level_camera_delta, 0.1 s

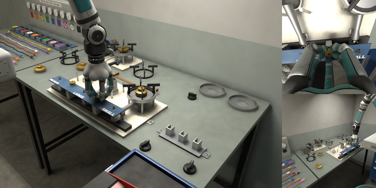R -161 505 833, 0 100 0, -19 0 -98, 19, tips 0 -17 146, 16 -6 147, 10 14 146, -12 14 147, -16 -6 146. Base. Camera 589, 0 51 86, 100 0 0

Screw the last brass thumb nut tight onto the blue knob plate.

R500499500500553499485t500512494i483509490m489487491r513486490l517503490 B500500500
